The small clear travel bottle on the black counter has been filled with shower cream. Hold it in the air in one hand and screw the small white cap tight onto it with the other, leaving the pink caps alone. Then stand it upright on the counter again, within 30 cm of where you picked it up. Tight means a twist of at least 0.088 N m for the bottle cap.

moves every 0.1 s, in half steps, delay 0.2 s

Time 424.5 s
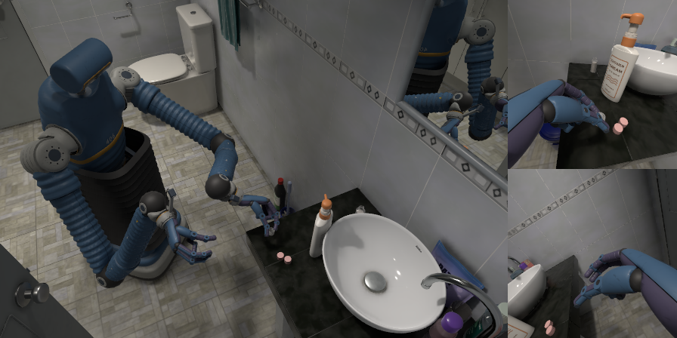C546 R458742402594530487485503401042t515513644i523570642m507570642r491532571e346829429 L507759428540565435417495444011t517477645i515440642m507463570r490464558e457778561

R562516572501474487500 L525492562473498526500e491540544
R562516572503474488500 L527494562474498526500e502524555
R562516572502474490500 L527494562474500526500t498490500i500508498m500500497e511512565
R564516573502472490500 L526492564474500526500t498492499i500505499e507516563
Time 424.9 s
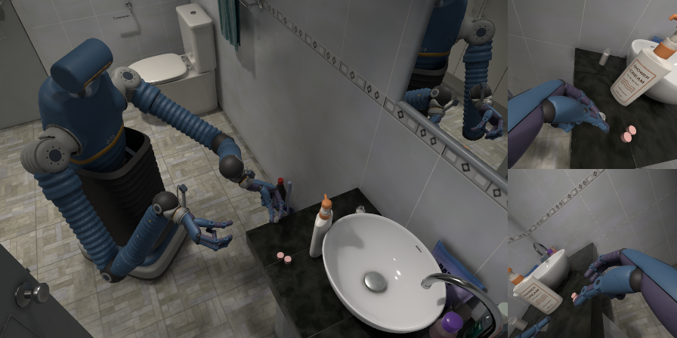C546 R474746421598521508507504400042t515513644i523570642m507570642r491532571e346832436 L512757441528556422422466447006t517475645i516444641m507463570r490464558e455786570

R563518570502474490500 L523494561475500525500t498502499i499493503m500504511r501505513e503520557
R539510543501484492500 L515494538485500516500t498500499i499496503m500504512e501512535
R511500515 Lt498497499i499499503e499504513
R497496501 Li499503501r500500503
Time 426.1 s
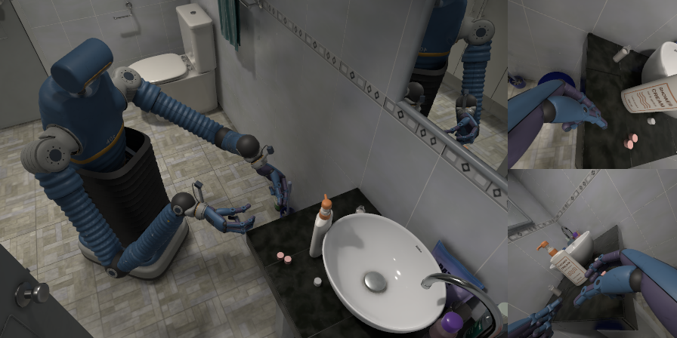C546 R489750440595512529529505404042t515513644i523570642m507570642r491532571e349834441 L518755456518543411433440457012t515477646i515435647m506464598r491470582e457790585

Li505489497m502479502r502461507
Lt501506498m501487499r502483499
Lr501488499
Lr500491499
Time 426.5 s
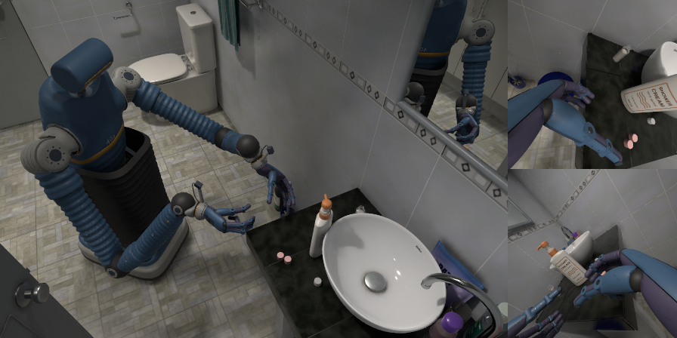C546 R489750440595512529529505404042t515513644i523570642m507570642r491532571e349834441 L518755455518543411433440457115t515525639i522393644m505396643r488400639e457790585

R502496494499500502500 L505498504499500497500t500493502i500503500m500506499r500504499
R509494482497500507500 L518498509499498491500t500489502i500507500m500511499r500511500
R521492463494498515500 L536500517498498484500i500510500m500511500r500512500
R534488440491496522500e529448426 L556502522497496475500t499492501i500511500m500510500r500509500
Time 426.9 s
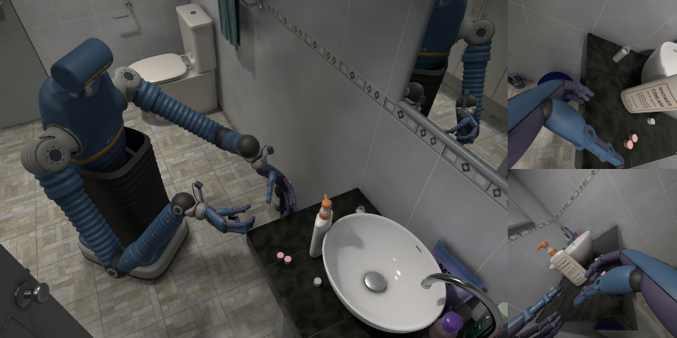C546 R489750439595512529529505404042t515513644i523570642m507570642r491532571e349833440 L518755456518542411432440458116t516525639i523390642m506391642r489390637e457790585

R543488423489496528500e538432410 L573506529497494471500t499494502i500511500m500510500r500509500
R547486413488496532500e544422410 L582506532496494466500t500490501i500511500m500511500r500510500
R550486410487496533500e548418418 L586508534495494464500t500490500i500511500m500511500r500511500
R551482408487498533500e549412425 L587506535496492462500t500494499i500511500m500511500r500511500
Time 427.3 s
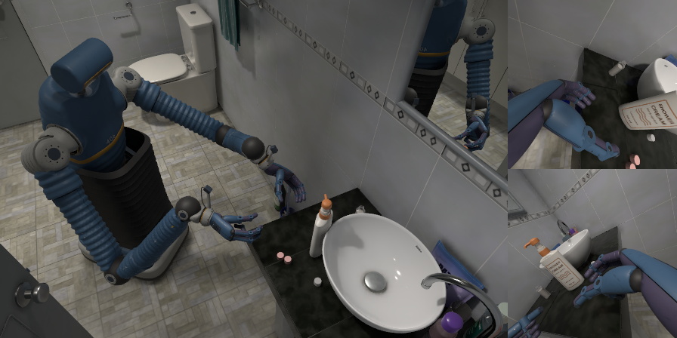C546 R496750427591528530530503405042t515513644i523570642m507570642r491532571e355823427 L530756460527538411425451456094t515513642i523403642m506406642r490405637e457790592

R553484409486498535500e550408434 L587506535496492462500t500495500i500505500m500505500r500505500
R553486409486496535500e552408445 L587508535495492464500t500498498i500505500m500504500r500504500
R552486411487496533500e554408455 L586508532495494464500t500493499i500504500
R552488411487498533500e556408462 L584510531495494464500t500493501
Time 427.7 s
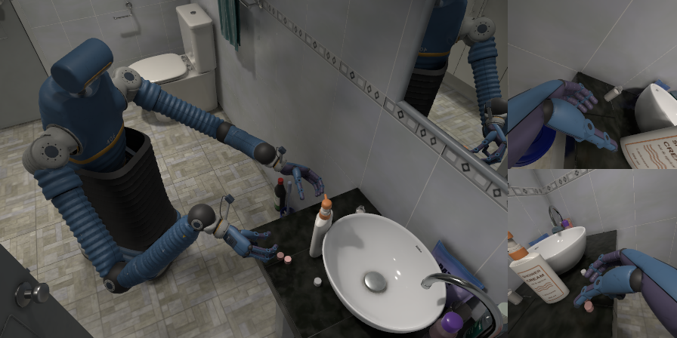C546 R508749408580552528532502405042t515513644i523570642m507570642r491532571e366805410 L550758467540527412416473453075t515507644i523416642m506419642r490418637e457792600

R555490416488498532500e558408473 L580510521495494468500t500498501i500503500m500502500
R553494426488496530500 L569514504495494474500i500501500m501500500
R552506443489498523500 L554516483496496483500t500498500e495502448
R550526470492500514500 L538524463497496490500i500501500m501500500e496498438
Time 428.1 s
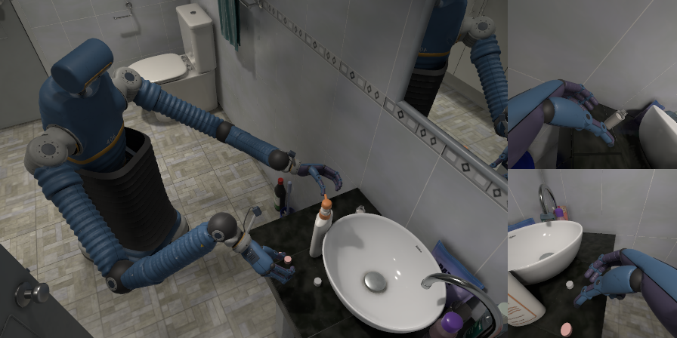C546 R519749389564573524535501406042t515513644i523570642m507570642r491532571e377785402 L568760473549514414413493450064t515499643i523420642m506420642r490419637e456793602

R548540493495500507500 L528520457t500492501i500504500m500502500e497494437
R544546509497500503500 L517514464t500501500i500500501m499500500e495494447
R535542514 L510506480t500501500i500499500e497496464
R526530517 L503500493m500499500e497498480
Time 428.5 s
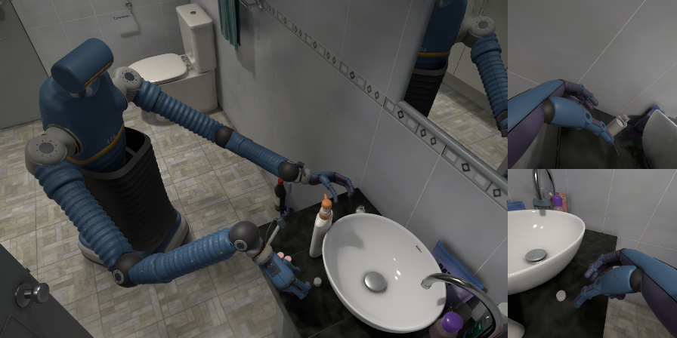C546 R530755380554582521536500407042t515513644i523570642m507570642r491532571e386775403 L578765467551509415414500449061t515497643i523421642m507421642r490419637e456793591

R515516510 Le498500488
R507504505
hold
hold
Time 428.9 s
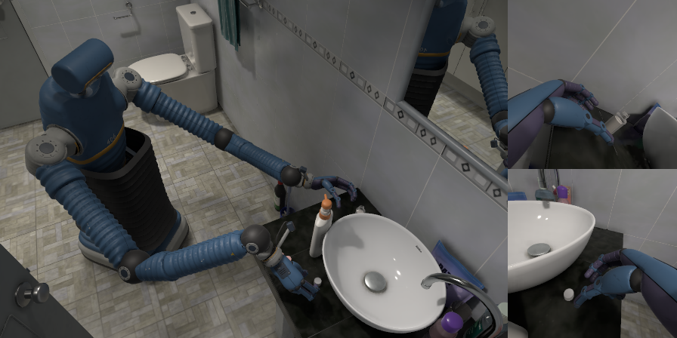C546 R536762382554582520536500407042t515513644i523570642m507570642r491532571e389776406 L580766464552508415414500448062t515498643i523421642m506420642r490419637e455792587

hold
L499496502
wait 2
R506506507500498500500t500501500m500499500
R515516512t500503500r500500499
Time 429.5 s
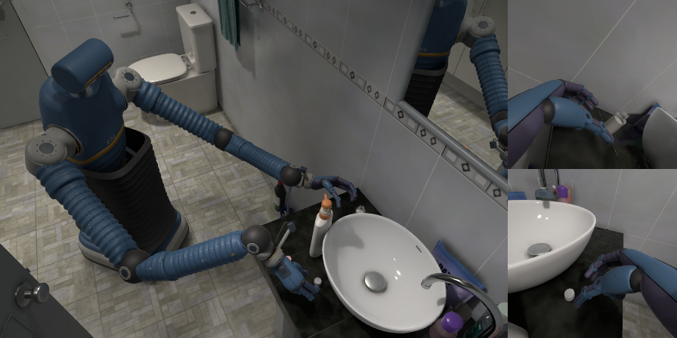C546 R536763383554582520536500407042t515513644i523570642m507570642r491532571e389776407 L580766464552508415414500448062t515498643i523421642m506420642r490419637e455792587

R523526518500496500500t500507501i500498500m500497499r500500497
R527528519500494500500t500501500m500499500r500499500
R524528516t500502500m500498500r500500501
R519522512t500497499m500500501
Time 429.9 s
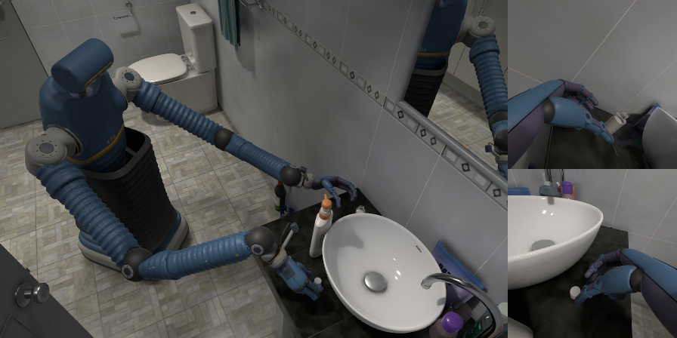C546 R539767385553582521538500407038t515516645i523569642m506569642r491532570e390777409 L580766464552509415414500448062t515498643i523421642m506420642r490419637e455792587

R513518510
R510512508m500501500
hold
R499498502
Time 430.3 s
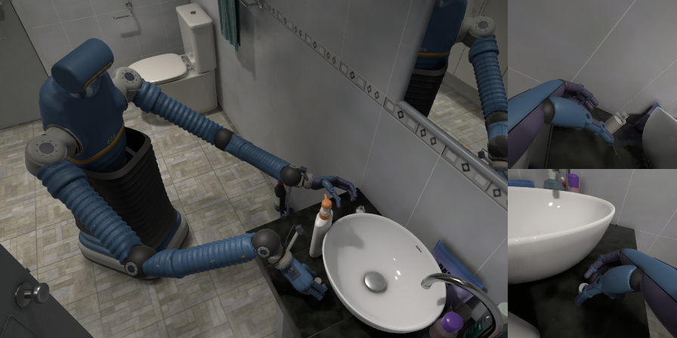C546 R544773387553582522539500408037t515516644i523568642m507568642r491532571e392778412 L580766464552508415414500448062t515498643i523421642m506420642r490419637e455792587

Rt500502500m500498500
Rt500505500i500496500m500495500
Rt500505500
Rt500505500m500495500
Rt500505500i500496500m500495500
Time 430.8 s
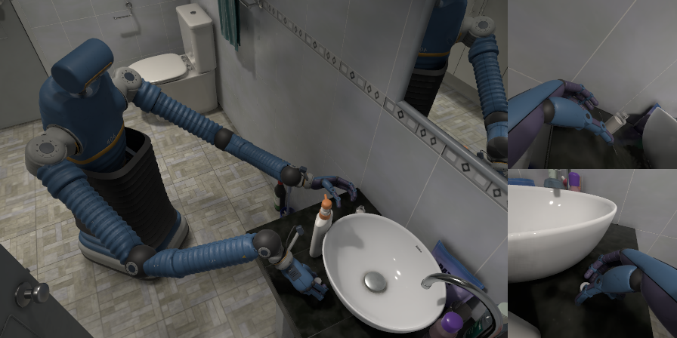C546 R544774387553582522539500408034t515518644i523567642m507566642r491532571e392778412 L580766464552508415414500448062t515498643i523421642m506420642r490419637e455792587

Rt500505500
Rt500501500i500496500m500499500
R499496502t500499500i500496501m500501500
Ri500496500
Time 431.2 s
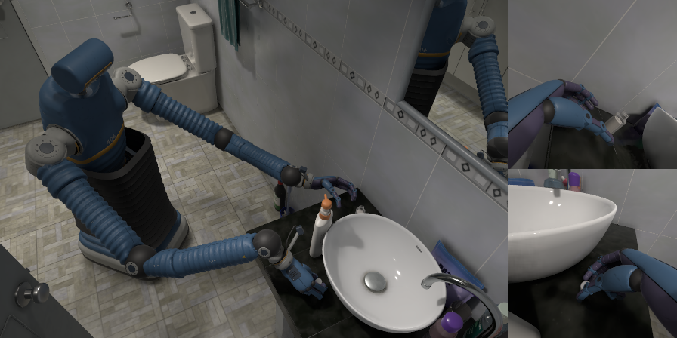C546 R544774387553582522539500408023t515523644i523562642m507561642r491532571e392778412 L580766464552508415415500448062t515498643i523421642m506420642r490419637e455792587

Rt500504500i500500499m500498499
Rt500510500i500500499m499496499r500500497
Rr500500496
Ri499498499
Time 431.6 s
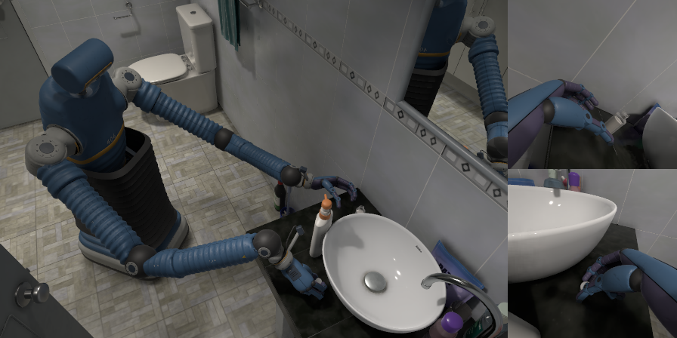C546 R544774387553582522539500408023t515522644i524559642m507562642r491532571e392778412 L580766464552508415414500448062t515498643i523421642m506420642r490419637e455792587

Ri499496499m500495499r500501496
Rr500501496
hold
Rt501508500i499496499m500495498r500501497
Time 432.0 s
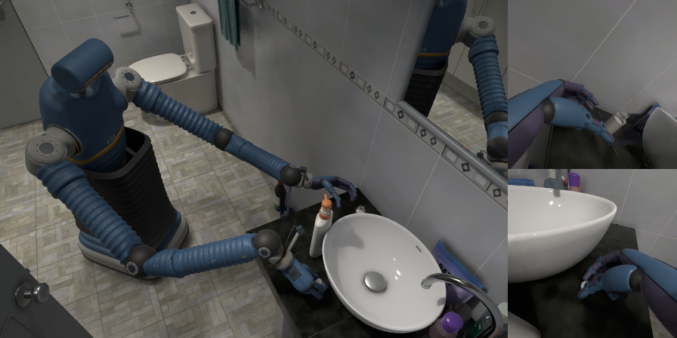C546 R544774387553582522539500408021t515525644i524561642m506561642r491532566e392778412 L580766464552508415414500448062t515498643i523421642m506420642r490419637e455792587

Rt501510500i499495498m500494497r500501497
Rr500501497
Rt500510500m500494498r500501497
Rt500509500m500495499r500501497
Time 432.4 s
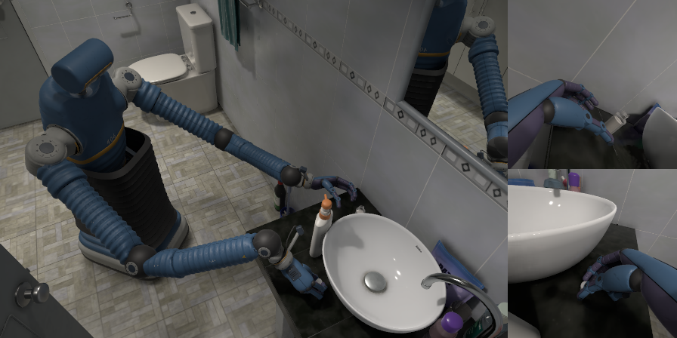C546 R544774387553582522539500408020t515525644i523560642m506561642r491533562e392778412 L580766464552508415414500448062t515498643i523421642m506420642r490419637e455792587

R497494503t500510500m500495498r500502498
R488488502m500494498
R476482501500496500500t500508500i499496499m500495498
R457482500500484500500t500506500i500497499
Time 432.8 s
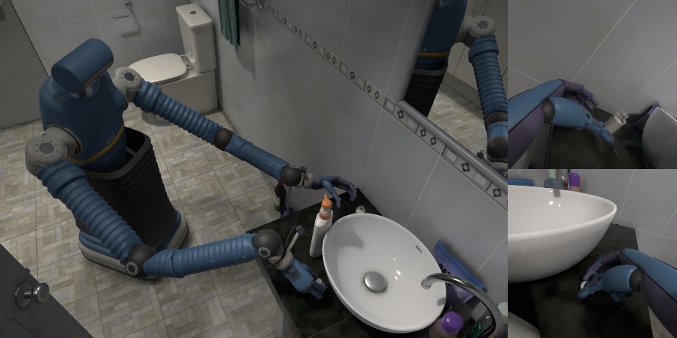C546 R544774387553582522539500408020t515525644i523560642m506561642r491534558e392778412 L580766464552508415414500448062t515498643i523421642m506420642r490419637e455792587

R444488501500472500500e453518466
R435496500502468501500t501507500e444518461
R437496501503468499500t501509500i499496499
R450498502501472498500t501510500m500494498
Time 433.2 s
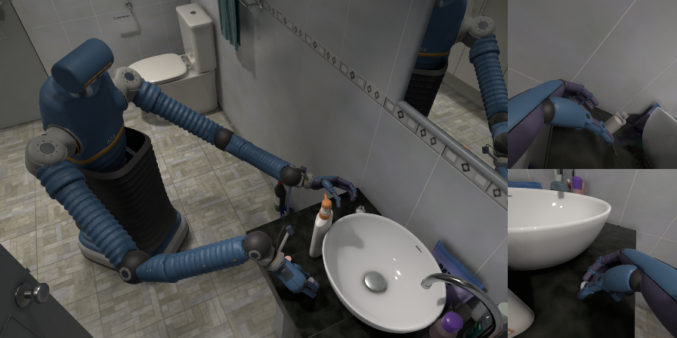C546 R536772387550582527549500413020t515525644i524560642m506561642r491536558e386781407 L580766464552508415414500448062t515498643i523421642m506420642r490419637e455792587

R467502502500480500500
R482506502500490500500t500508500m500495498
R493506502t500506500i499497499 L499496504
hold
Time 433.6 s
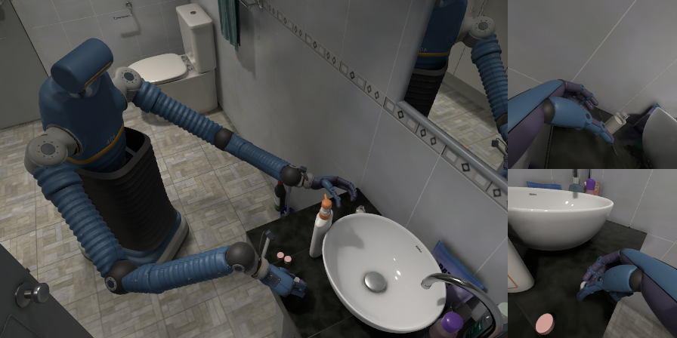C546 R525773388544582537564500424020t515526644i524560642m507561642r491536558e376785400 L580766464552509415415500448062t515498643i523421642m506420642r490419637e455792587

Rt500505500m500497498
Rt500502500i500499500m500499500 L499496502
Rt500501500i501500500m500501500
R499498502t500499500i500501500 L499496502
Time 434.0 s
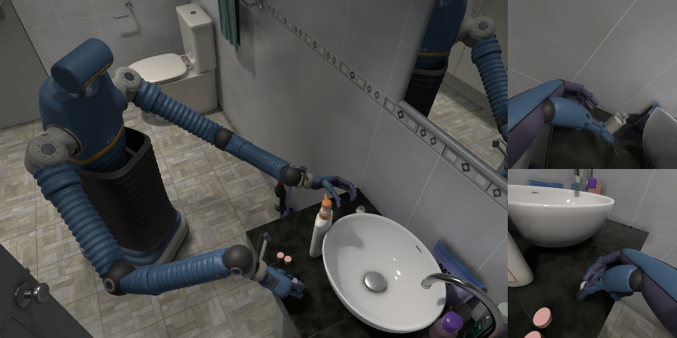C546 R524774387544582538565500424020t515525644i523560642m507561642r491536558e375785400 L580766464552508415414500448062t515498643i523421642m506420642r490419637e455792587

Rm500501500
Rt500499500i500501500m500501500
Rt500497500i500503500m500504500
Rt500491500i500507500m500508500r500498503
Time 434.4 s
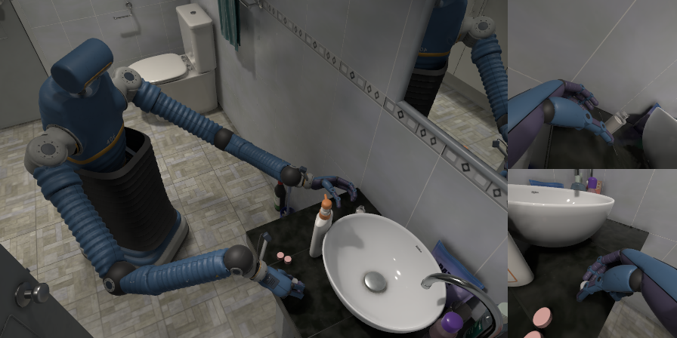C546 R524774387544582538566500424023t515524644i524561642m507562642r491536558e375785400 L580766464552508415414500448062t515498643i523421642m506420642r490419637e455792587

Rt500490500i500507500m500509500r500498506
Rt500494500i500504500m499508500r500498506
R499494504499500502500r500499507
R500494504492500510500i500499500m499503501r500498506
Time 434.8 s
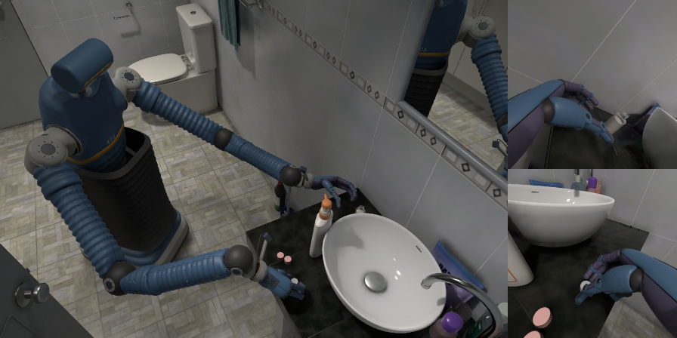C546 R524774387544582538565500424036t515516644i524567642m507568642r491534561e375786400 L580766464552509415414500448062t515498643i523421642m506420642r490419637e455792587

R502492505486500518500m500502501r500498505
R504492506482500525500m500501501r500499503
R505492509477500525500m500500501
R505492509476500527500m500499501r500500501
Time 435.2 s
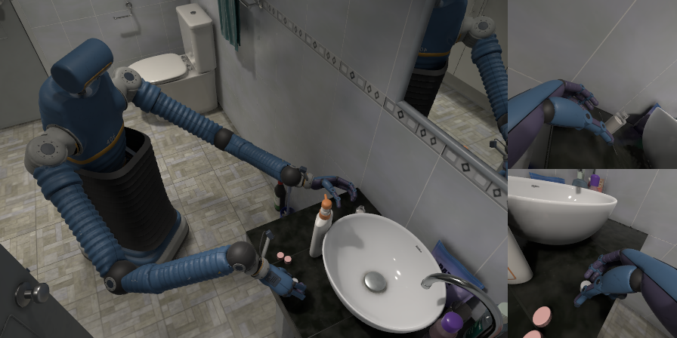C546 R524774388538586533566500424040t515514644i524568642m506572642r491532569e377782400 L580766464552508415415500448062t515498643i523421642m506420642r490419637e455792587

R503490508476500527500m500498500
R504492506476500529500m500497500
R504492506476500527500m500497499
R503492508480500524500
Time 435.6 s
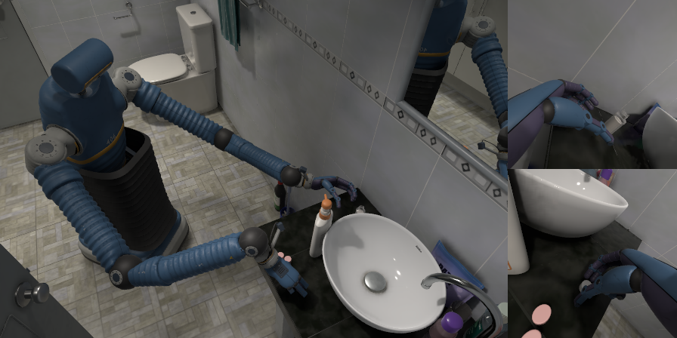C546 R524774388520596518565500424040t515514644i524568642m506571643r491531570e384773401 L580766464552508415414500448062t515498643i523421642m506420642r490419637e455792587

R502492507483500521500
R500494504489500513500m500499500
R501494503496500505500
hold
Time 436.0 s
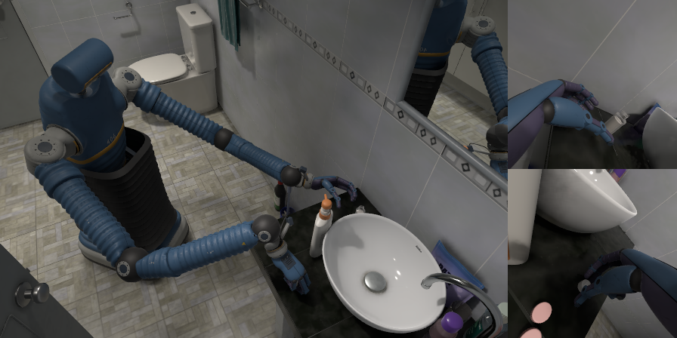C546 R524774388503600503565500424039t515514644i524568642m506569642r491531570e391765403 L580766464552508415415500448062t515498643i523421642m506420642r490419637e455792587

R499494502
hold
hold
R501496503 L506498485t500499500r500501500
R502498501t500501500i500498500m500498500 L512498468t500497500i500502500m500501500r500502500
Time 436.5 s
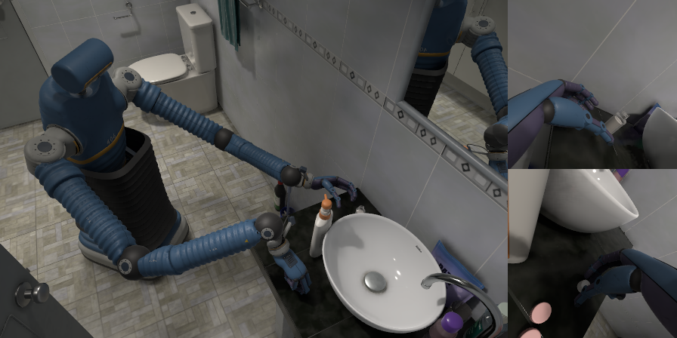C546 R524773388500600501565500424038t515514644i524568642m506568642r491531570e392764403 L580766464552509415415500448062t515498643i523421642m506420642r490419637e455792587

Rt500505500i500495500m500495500 L517498453t500499500i500501500r500501500
Ri500495500 L521500446500500500500t500498500i500502500r500502500
Rt500505500i500495500m500495500 L520500443t500494501i500504500m500503500e503462428
Rt500505500i500495500m500495500 L521498448t500497500i500503500r500503500
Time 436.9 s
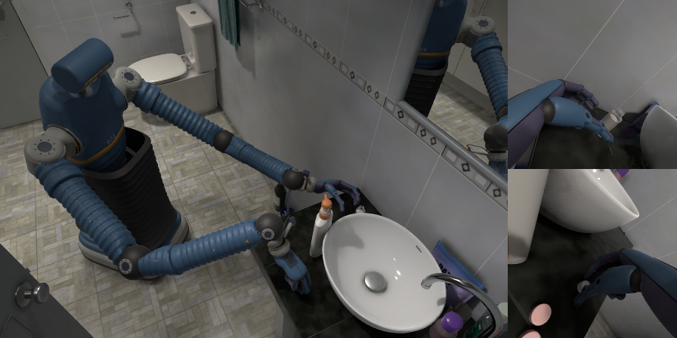C546 R525774388500600501565500424035t515516644i524566642m506566642r491531570e393764404 L583767458551508415414500448059t515496643i523422642m506421642r490420637e456790580

R499494502t500505500i500495500m500495500 L519500456t500497501m500501500r500503500
Rt500505500i500495500m500495500 L515500461t500494501i500504500m500502500r500504500
Rt499500500i500498500m501500500 L517498464t500499500i500502500m500503500r500502500
Rt500504500i499498499m500499499r500500499 L517496464t500498500m500501500r500503500
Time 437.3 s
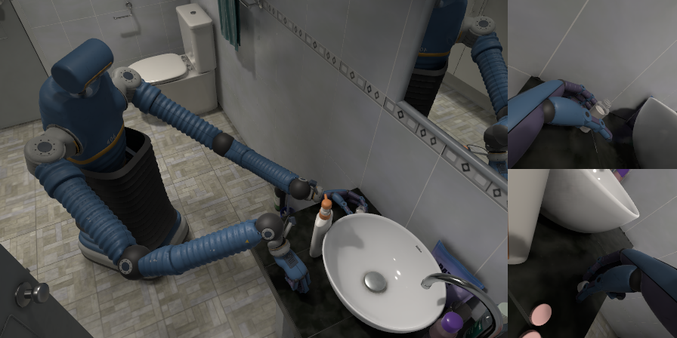C546 R525774388500600501565500424023t515522644i524560642m506560642r491531570e393764404 L588768446551508414414500449053t515492644i523425642m506424642r490423637e456783566

Rt500509500i499497498m500497498r500501497 L512498470t500494501i500503500m500502500e500452446
Rt501512500i499496498m499495497r500500496 L509498478t500500499i500501500m500502500e503456460
Ri499495498m500495498r500500496 Lt500498500i500502500m500501500e502470473
Rt501511500i499494498m500494498r500501496 L500496500t500504499i500499500m500501500
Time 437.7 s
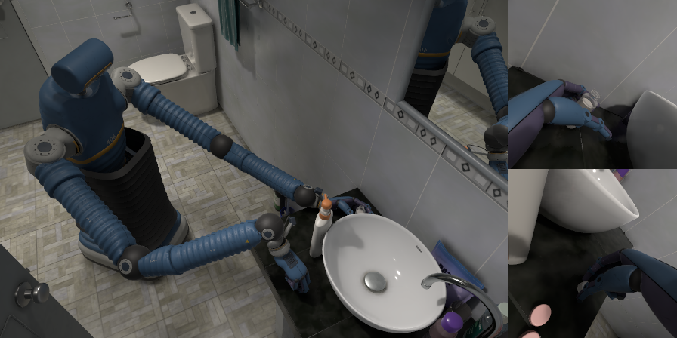C546 R525774388500600501565500424021t515523644i524558642m506559642r491532569e393764404 L591769438551508414414500449047t515488645i523427642m506426642r490427637e456775556

Rr500501496
Rr500501497 Lt500498500i500502500m500501500r500502500
Rr500501497 Lt500495500i500505500m500504500r500505500
Rr500501497 Lm500504500
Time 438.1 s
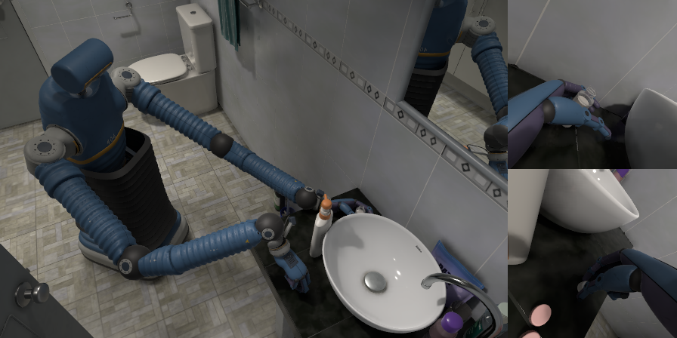C546 R525774388500600501565500424019t515524644i524558642m506559642r491533564e393764404 L592769436551508415414500448046t515489644i523428642m506427642r490427637e456772554

Lt500495500i500505500m500504500r500505500
Rr500501497 Lt500495500i500505500m500504500r500505500
Lt500495500i500505500m500504500r500505500
Lt500495500i500505500m500504500r500505500
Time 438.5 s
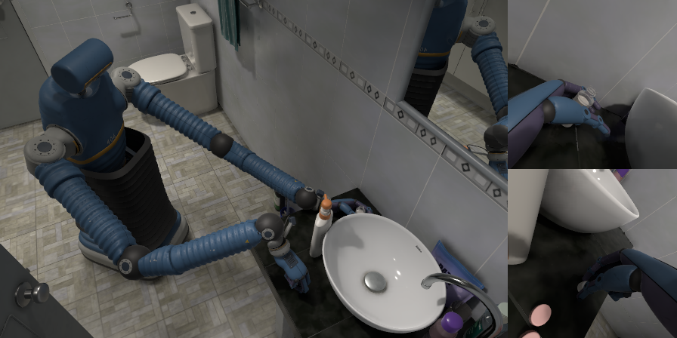C546 R525774388500600501565500424019t515524644i524558642m506559642r491534561e393764404 L592769436551509415414500448037t515483644i523433642m506431642r490432637e456772554

Rr500501499 Lt500495500i500505500m500504500r500505500
Lt500495500i500505500m500504500r500505500
Lt500495500i500505500m500504500r500505500
Lt500495499i500505500m500504500r500505500
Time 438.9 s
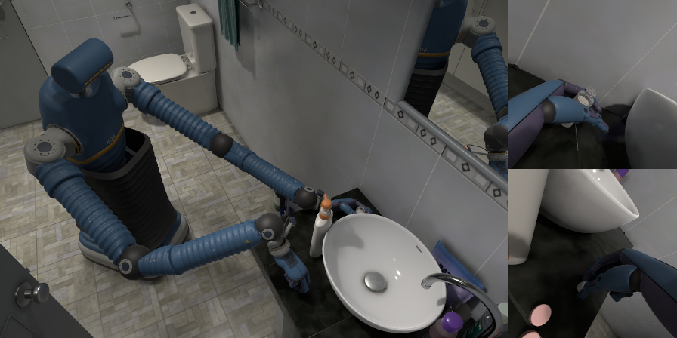C546 R525774388500600501565500424019t515524644i524558642m506559642r491535558e393764404 L592769436551509415414500448024t515477644i523440642m506436642r490439637e456772554

Li500505500m500504500r500505500
Lt500496499i500505500m500504500r500505500
Lt499502500i500499500m500504500r500505500
Lm500504500r500505500
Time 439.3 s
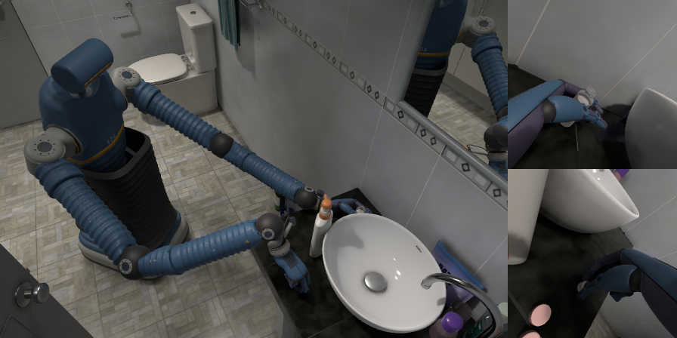C546 R525774388500600501565500424019t515524644i524558642m506559642r491535558e393764404 L592769436551509415414500448012t515470644i523446642m506441642r490445638e456772554

Lm500504500r500505500
Lm500504500r500505500
Li500501500m500504500
Lm500505500
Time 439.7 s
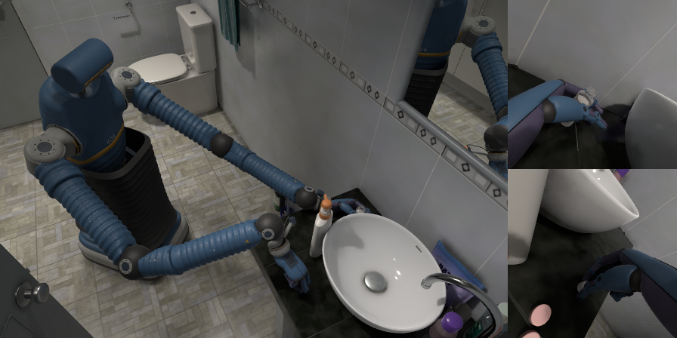C546 R525774388500600501565500424019t515524644i524558642m506559642r491535558e393764404 L592769436551509415414500448012t515472644i523444642m506446642r490451638e456772554

Lm500505500
Lm500505500
Lt500496500i499503499m500499500r500499500
Lt501492500i499505498m500499499
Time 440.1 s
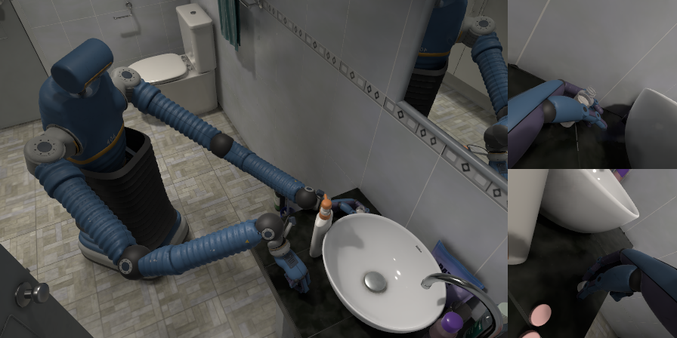C546 R525774388500600501565500424019t515524644i524558642m506559642r491535558e393764404 L592769436551509415414500448009t515472644i523445643m506451642r490454638e456772554

Lt501488500i499506498m500499499r500500499
R499494504
R497484503 Lt500492499i499505498m500502499r500502499
R494472504
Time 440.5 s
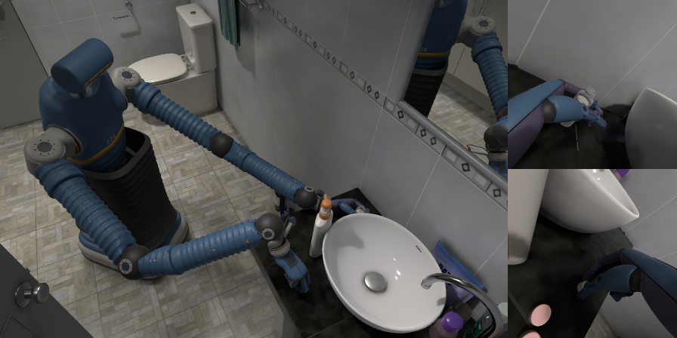C546 R525774388500600501565500424019t515524644i524558642m506559642r491535558e393764404 L592769436551509415414500448004t515469644i523448641m506452641r490453638e456772554

R489454506e506480496 Lt500494499i499505499r499500500
R485442511 Lt501493499
R479434522496496499500 L497494503
R471438536496494494500
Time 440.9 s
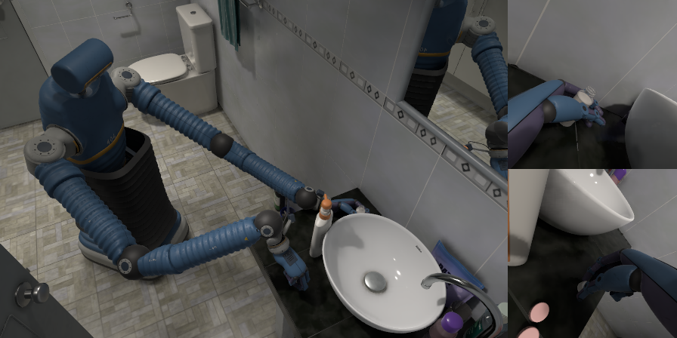C546 R524769388500600501565500424019t515524644i524558642m506559642r491535558e393762403 L592769436551509415414500448000t515465644i522449641m506454641r490454637e456772554

R458440557495492490500
R449444575494488487500
R447448586493486486500e472524485
R450450590493488486500e477520489
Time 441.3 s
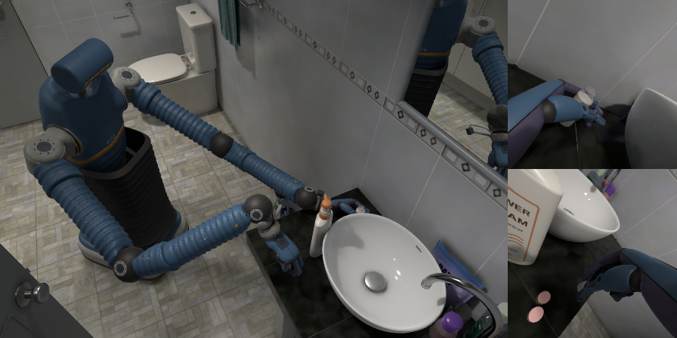C546 R519758393504600499568496426019t515524644i524558642m506559642r491535558e390762400 L592769436551509415414500448000t515465644i522448641m506454640r489454637e456772554

R466458596493486486500e491520501
R484466601493486484500e506520513
R503476607493486484500e518518524
R517480610494488487500e527514534 L499494504
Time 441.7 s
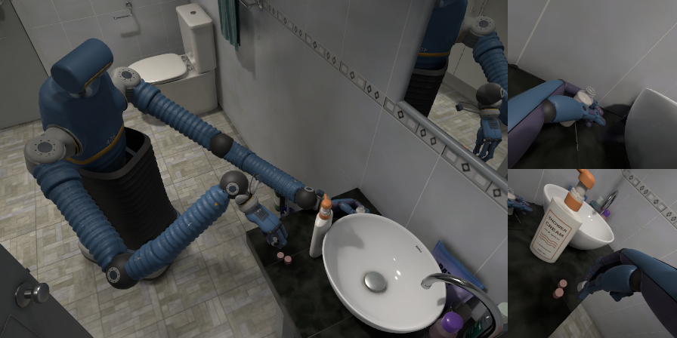C546 R508746413517598493574483435019t515524644i524558642m506559642r491535558e385766397 L592768436551509415414500448000t515465644i522448641m506454640r489454637e456772554

R522484612494488487500e534512539
R525484611493486486500e533512541
R525486611493486484500e533514541
R525484611493488484500e534512544
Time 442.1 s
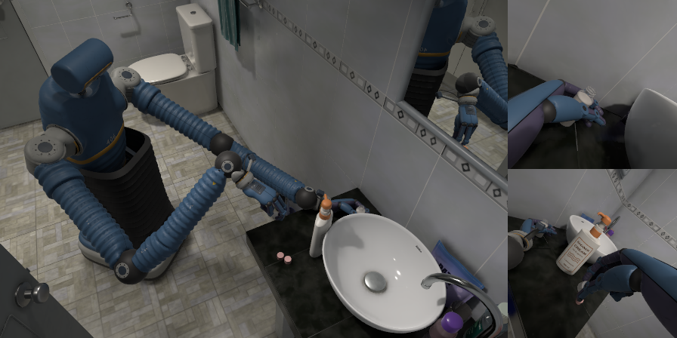C546 R511742436528596491577472443019t515524644i524558642m506559642r491535558e390768403 L592768436551508415414500448000t515465644i522448641m506454640r489454637e456772554

R523488610493488484500t502510500m500493497e534512546
R525486611493486484500e534508546
R523484610493486484500e534506546
R524486608493488484500e535506548
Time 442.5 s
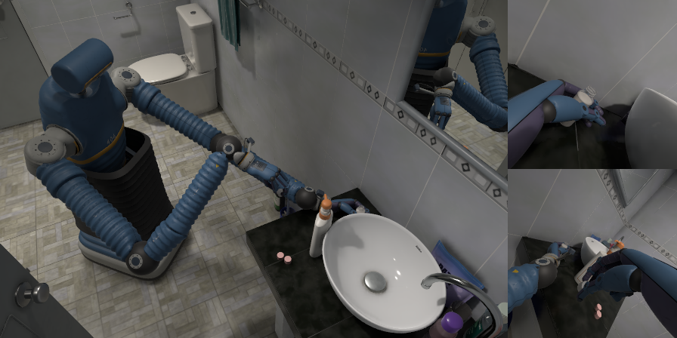C546 R516740456538592489578462451019t515524644i524558642m506559642r491535558e397770412 L592769436551509415414500448000t515465644i523448641m506454640r489454637e456772554

R524486608493488484500
R522486601493488486500
R516490579494490489500
R509492553497494492500e513502522
